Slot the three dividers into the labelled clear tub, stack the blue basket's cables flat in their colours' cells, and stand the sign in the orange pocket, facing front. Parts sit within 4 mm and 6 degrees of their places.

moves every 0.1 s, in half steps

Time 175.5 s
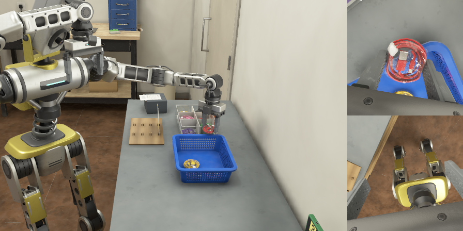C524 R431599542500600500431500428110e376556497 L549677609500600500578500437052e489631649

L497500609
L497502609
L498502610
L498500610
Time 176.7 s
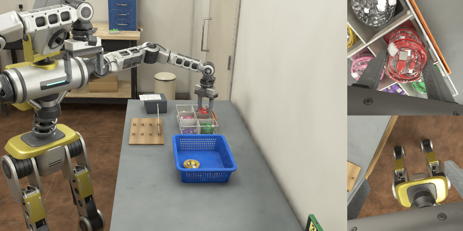C524 R432599542500600500431500428110e376556497 L548680668500600500578500437052e477609670

hold
hold
L498526499
L498552499
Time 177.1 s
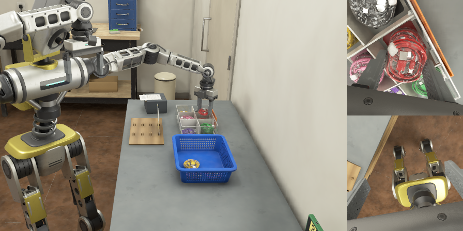C524 R431599542500600500431500428110e376556497 L547684668500600500578501437052e478609670

L500556500
L500542500500500500513
L500522500
hold
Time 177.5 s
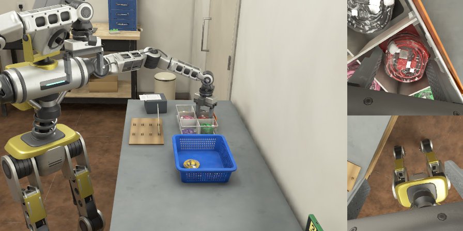C524 R431599542500600500431500428110e376556497 L547692668499600500578501437065e479614668

hold
L500500500
hold
hold
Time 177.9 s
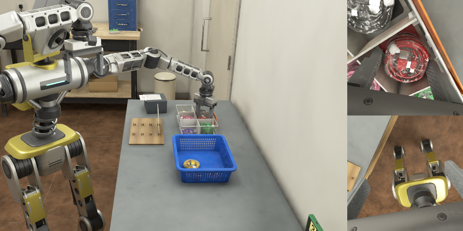C524 R431599542500600500431500428110e376556497 L547692668500600500578501437065e479614668

hold
hold
hold
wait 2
L500464500
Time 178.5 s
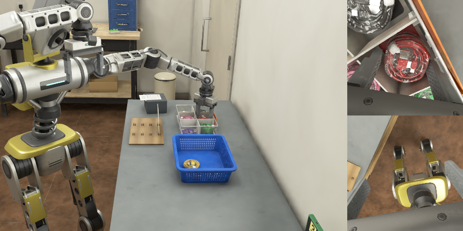C524 R432599542500600500431500428110e376556497 L547691668499600500578501437065e479614668

L500430497
L495424479
L492442454500500500512
L486468428
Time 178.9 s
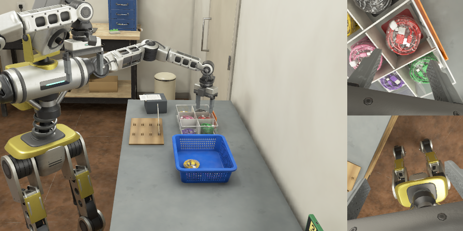C524 R431599542500600500431500428110e376556497 L546677662500600501578500437078e477606670

L483490408
L482502400
L480504399
L480504399
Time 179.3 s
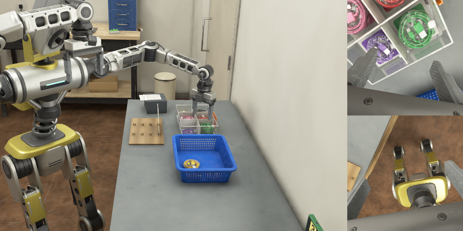C524 R431599542500600500431500428110e376556497 L542677640500600501578501437077e477607670

L482502397
L482502397
L482502397
L480502399498500499500
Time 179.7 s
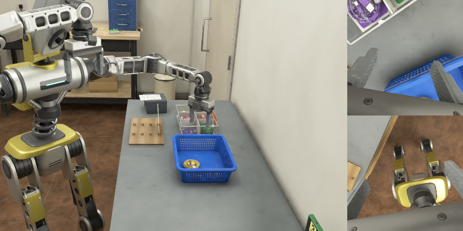C524 R431599542500600500431500428110e376556497 L537677617500600501578500437077e482621665

L480502399
L480502399
L482502397
L482504397
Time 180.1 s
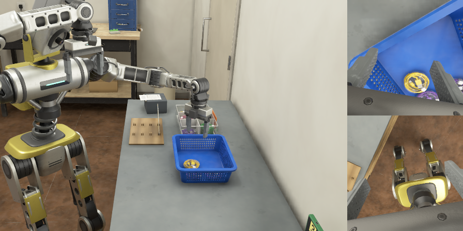C524 R431599542500600500431500428110e376556497 L533677595500600500578500437077e487634652

L482504400
L482502400e523520425
L481502404e522506429
L486508425
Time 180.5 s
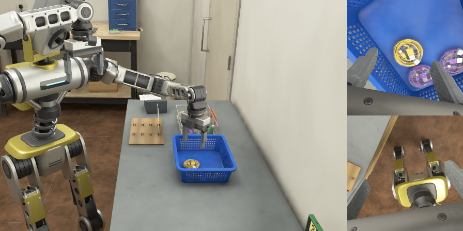C524 R431599542500600500431500428110e376556497 L529678574500600501578500437077e492639636

L491512451
L495508476
hold
hold
hold
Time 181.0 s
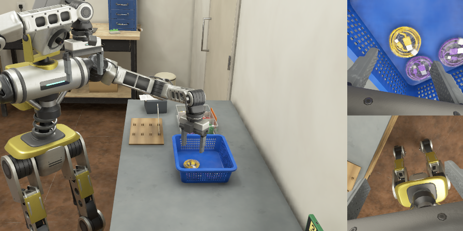C524 R431599542500600500431500428110e376556497 L528679570500600500578500437077e493640631

hold
L500530500
L500558500
L498572499
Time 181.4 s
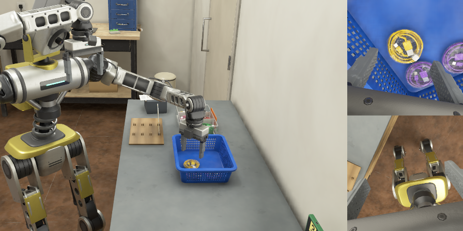C524 R431599542500600500431500428110e376556497 L528685570500600500578500437077e492642631

L500572500
L499564502
L499548502
L500526500
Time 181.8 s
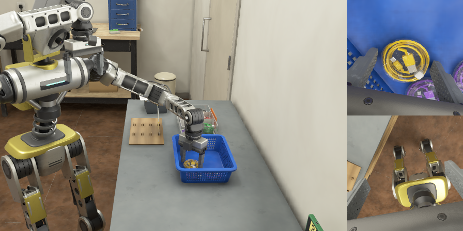C524 R431599542500600500431500428110e376556497 L528700570500600500578500437077e490646631

hold
L500502500500500500475
hold
hold
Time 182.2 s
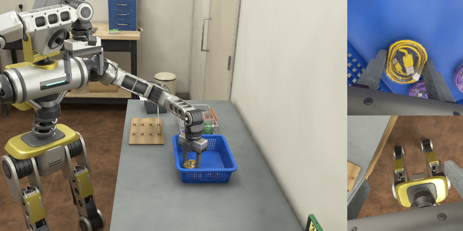C524 R431599542500600500431500428110e376556497 L528700570500600500578500437052e490646631

hold
hold
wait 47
L500472500
L500442500
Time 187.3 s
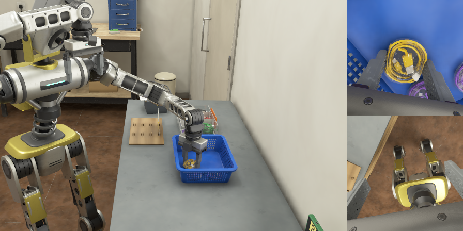C524 R432599542500600500431500428110e376556497 L528698570500600500578500437052e490646631

L502412501
L500404507
L499420534
L498450563
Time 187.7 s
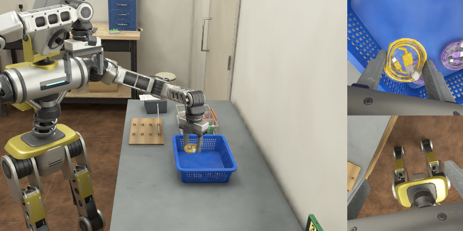C524 R431599542500600500431500428110e376556497 L528679573501600500578500437052e492639634

L496478589
L495494601
L495500608
L497502609
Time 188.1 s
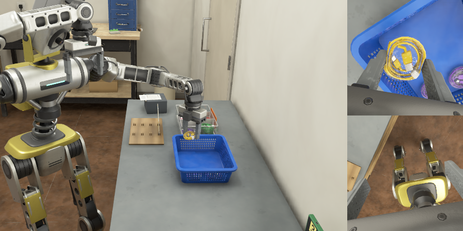C524 R432599542500600500431500427110e376556497 L527677591501600500578500437052e487631654

L495502608
L496500606
L496500606
L496500606
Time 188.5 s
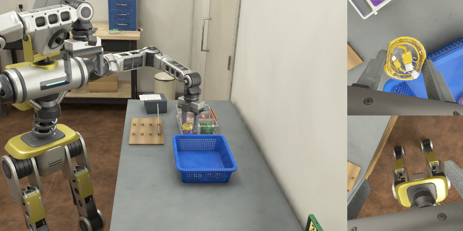C524 R431599542500600500431500428110e376556497 L526677617500600500578500437052e478610669

L495500608
L497500609
L497500609
L496500606
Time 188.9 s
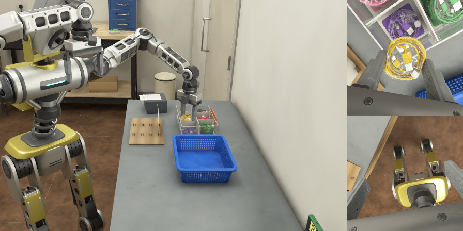C524 R431599542500600500431500428110e376556497 L526677641500600500578500437052e468592674

L496500606
L495500608
L495502608
L496502606
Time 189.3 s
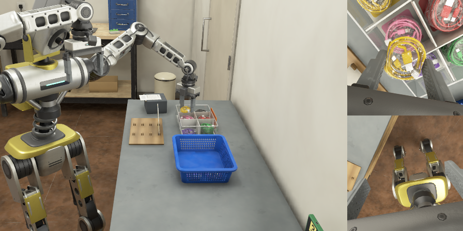C524 R431599542500600500431500428110e376556497 L525677662500600500578500437052e462588676

L496500606
L495502601
L497512575
L500522544
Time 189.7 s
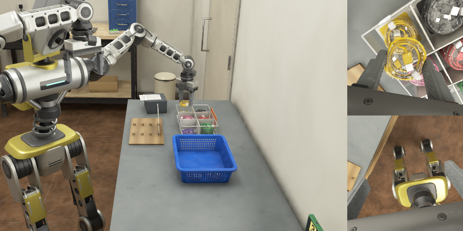C524 R431599542500600500431500428110e376556497 L524678685500600500578500437052e461590678

L500516520502502501500
hold
hold
hold
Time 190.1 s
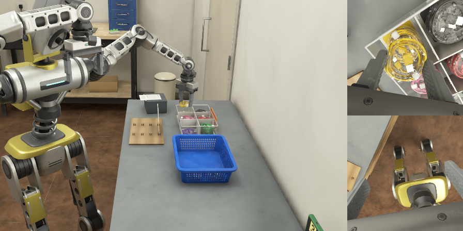C524 R431599542500600500431500428110e376556497 L524680688500600500577500436052e461591678

L500526500500498500500
L497552500
L498556499
L500542500500500500513
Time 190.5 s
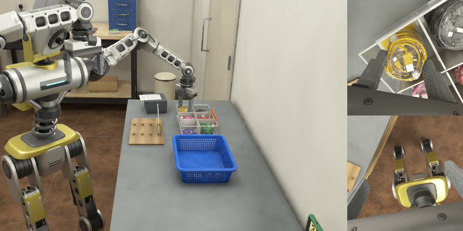C524 R432599542500600500431500428110e376556497 L524689688500600500578500437052e464595678

L500522500
hold
hold
hold
hold
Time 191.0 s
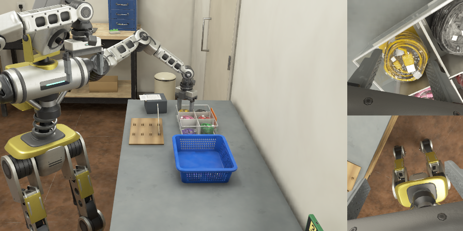C524 R431599542500600500431500428110e376556497 L524692688500600500578500437065e465596678

L500466500
L500432497
L503424480
L509440454500500500512
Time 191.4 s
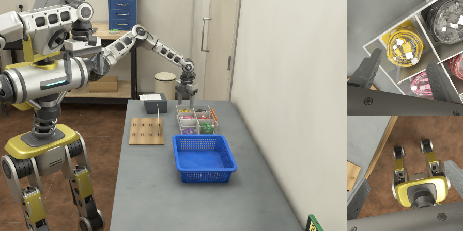C524 R431599542500600500431500428110e376556497 L524682687500600500578500437065e461591678

L515468426500498500500
L519492407
L520502398
L520502395
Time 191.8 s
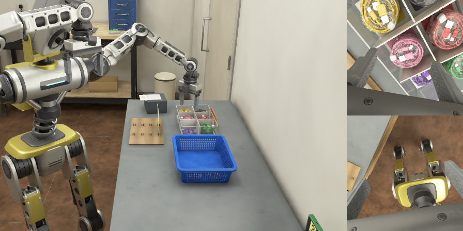C524 R431599542500600500431500428110e376556497 L528676667500600501578500438077e464589676

L520502395
L522502397498498499500
L522502397
L520502395
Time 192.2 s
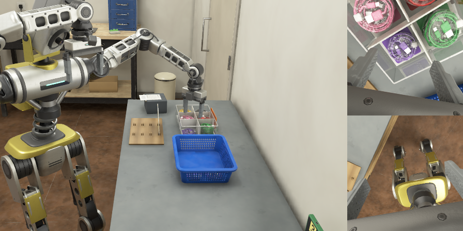C524 R431599542500600500431500428110e376556497 L532677644500600500579500438077e471595673

L520500395500498500500
L522500397
L520502398
L520502398e542616444
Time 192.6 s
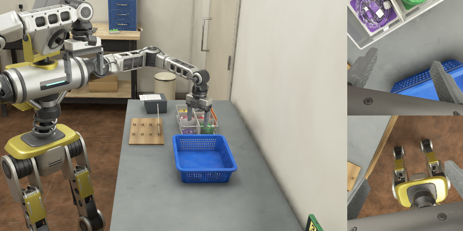C524 R431599542500600500431500428110e376556497 L536677622500600500579500439077e480617667

L522502397
L521502394500498500500
L520504395500498500500
L520500395
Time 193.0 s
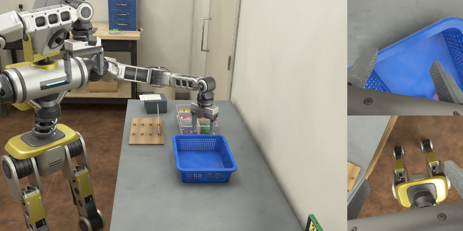C524 R432599542500600500431500428110e376556497 L540677599499600500580501440077e489634648

L520500395
L520502395
L520502395500498497500
L520502395
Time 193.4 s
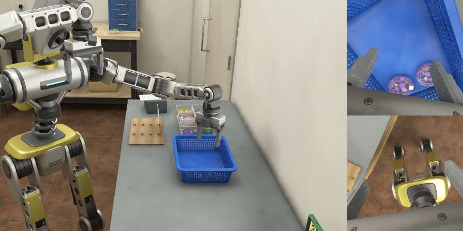C524 R432599542500600500431500428110e376556497 L545677576500600500580500441077e495637626

L520502398
L520502403
L516506425
L510512450
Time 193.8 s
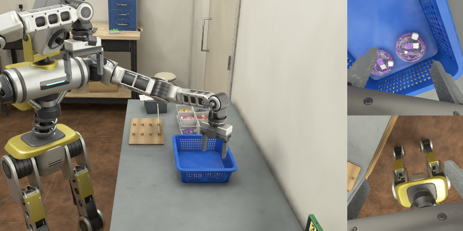C524 R431599542500600500431500428110e376556497 L548678556500600500581500441077e495632604

L507510478
L503504492
L502500501500498500500
hold
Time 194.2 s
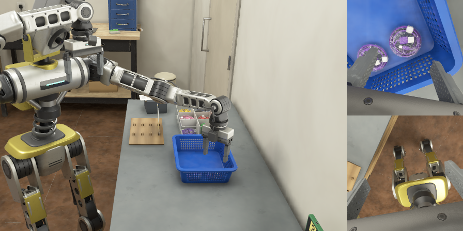C524 R431599542500600500431500427110e376556497 L549679553500600500581500441077e495631600

L500500500
L500506500
L500530500
L501556498
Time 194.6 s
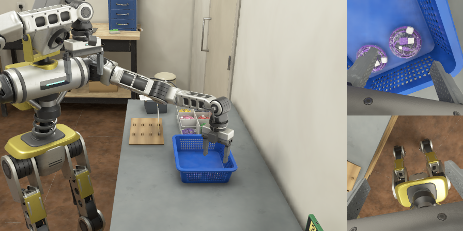C524 R431599542500600500431500428110e376556497 L549681553500600500581500441077e494632600

L501572498
L500572500498502499500
L500564503
L500550500
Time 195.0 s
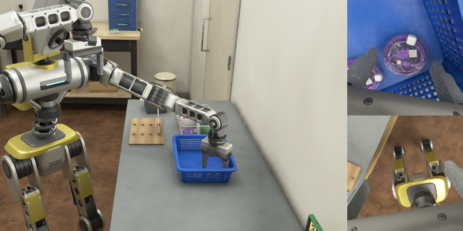C524 R431599542500600500431500428110e376556497 L549697553500600500581500441077e492637598

L501528498
L501508498500500500500
hold
L500502500500500500475
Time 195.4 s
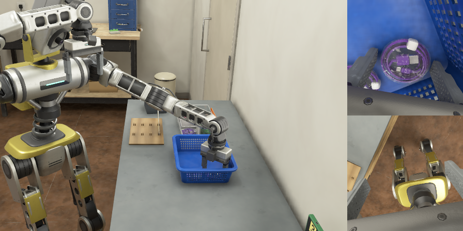C524 R431599542500600500431500428110e376556497 L549700553500600500581500441078e492637596

hold
hold
hold
hold
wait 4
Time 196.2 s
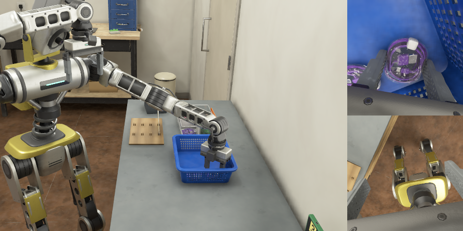C524 R431599542500600500431500428110e376556497 L549700553500600500581500441053e492637596

hold
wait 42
L502472501
L502442501
L502412501
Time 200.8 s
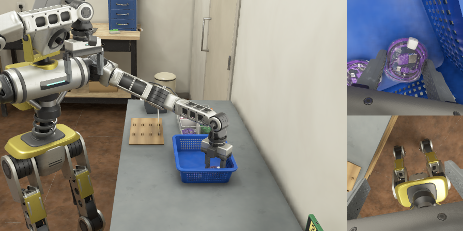C524 R432599542500600500431500428110e376556497 L549694553500600500581500441053e493636598

L497404508e513478522
L492420531e513492547
L485450561e509510576
L479478589
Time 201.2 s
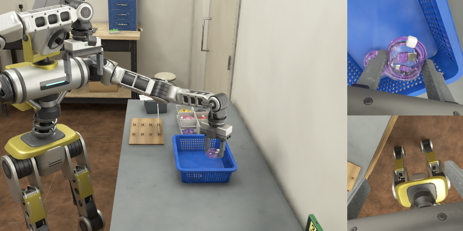C524 R431599542500600500431500428110e376556497 L548677559501600500581499441053e496634609

L477496602499502502500
L474504605
L474504605500502503500
L473502607
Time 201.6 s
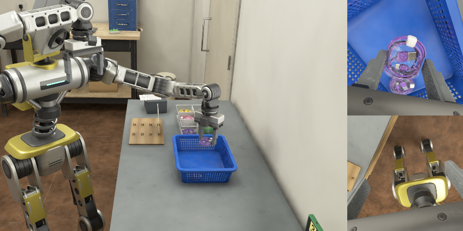C524 R431599542500600500431500428110e376556497 L543677582500600499580499440053e493637633

L475502608
L475504608500502500500
L474504605
L474502605
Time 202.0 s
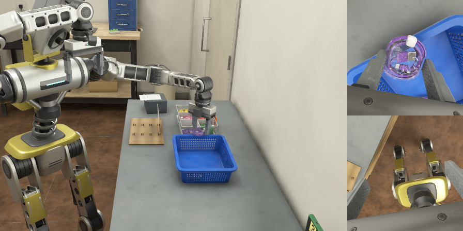C524 R432599542500600500431500428110e376556497 L537677605501600499579499439053e486630656

L474502605500502503500
L476500604
L477500602500502500500
L476500604500502500500
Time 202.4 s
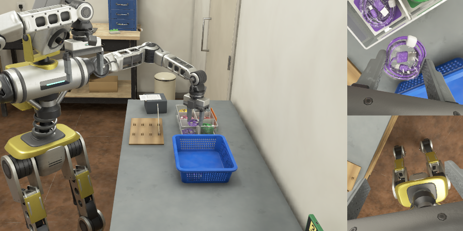C524 R431599542500600500431500428110e376556497 L532678628500600500578500438053e476605670

L476502599
L483510574
L490520544
L496516519
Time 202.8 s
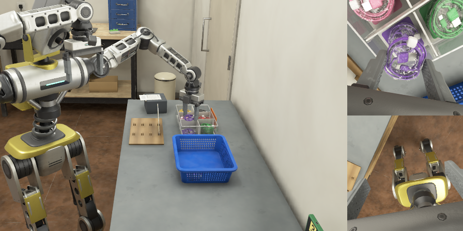C524 R431599542500600500431500428110e376556497 L528680644500600499578500437053e470592672

hold
hold
L500502500
L499520502
L497538500502502501500
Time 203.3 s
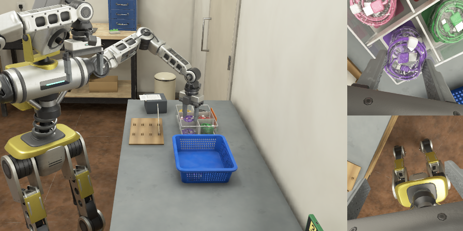C524 R431599542500600500431500428110e376556497 L528682645500600500578500437053e471593672

L498552499
L500554500
L500546500
L500532500501500498513
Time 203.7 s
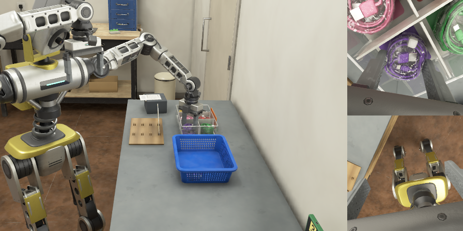C524 R432599542500600500431500428110e376556497 L528693645499600500577501437053e474599672

L500516500
L500504500
hold
hold
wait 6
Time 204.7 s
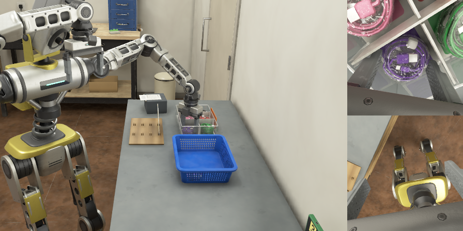C524 R431599542500600500431500428110e376556497 L528695645500600501577501437065e474600671

L500484500
L500464500
L500444500
L501432496
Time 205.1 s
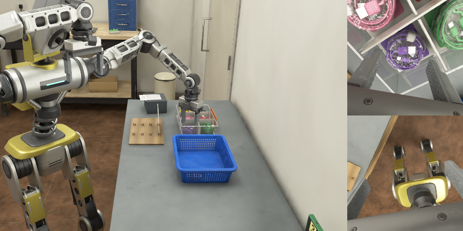C524 R431599542500600500431500428110e376556497 L528686645500600501577500437066e473596672

L499432477
L502442454500500500512
L503468425
L502492402499500502500
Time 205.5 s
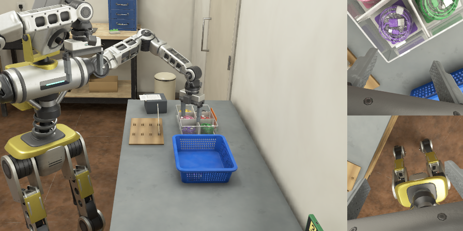C524 R431599542500600500431500428110e376556497 L528676632500600501577500437078e472594671

L502504392
L502504392
L503502395e538656458
L506502395e538644431
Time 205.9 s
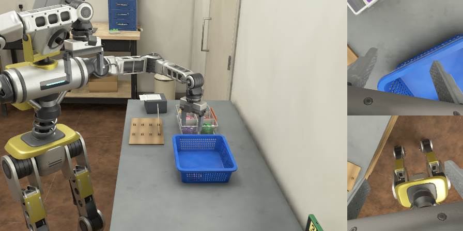C524 R431599542500600500431500428110e376556497 L529677609499600500577500437078e481620666

L505502392e540606412
L502502390
L502502390e534544406
L501502391e532520409
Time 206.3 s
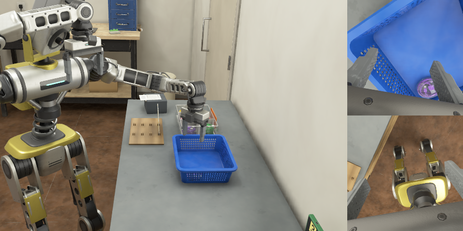C524 R431599542500600500431500428110e376556497 L529677585499600500577501437078e489638645

L502502392e530504413
L502502392498500499500e524502411
L504500394
L503502398
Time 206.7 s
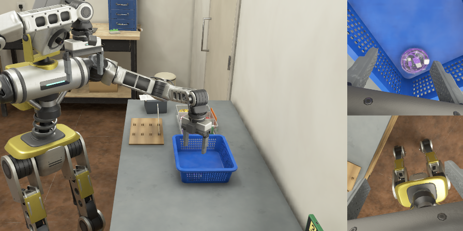C524 R431599542500600500431500428110e376556497 L529677564500600500577501437078e494639625

L501508421
L501512448
L501508476
L500502493
